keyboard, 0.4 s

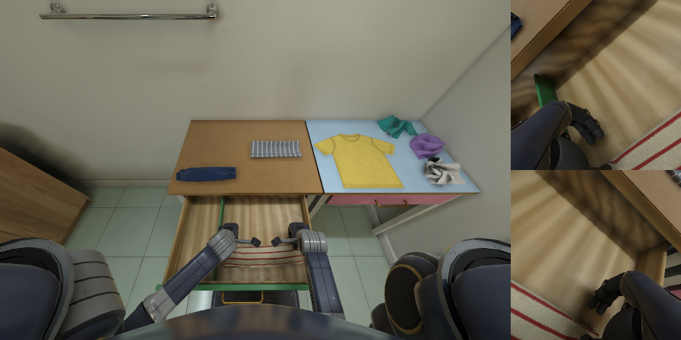R 160 754 171, 4 97 -25, 1 25 97, 33, tips 15 23 124, 23 70 126, 6 71 126, -10 40 66, -21 39 60. L -90 756 169, -4 97 -24, 1 -24 -97, 33, tips 15 -23 125, 24 -71 125, 6 -70 125, -10 -41 65, -22 -39 60. Base. Head 0 54. Camera 1448, 0 81 58, 100 0 0

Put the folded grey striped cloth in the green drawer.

R> r28 w7 i3 j1 L> d4 r29 w8 i3 l1
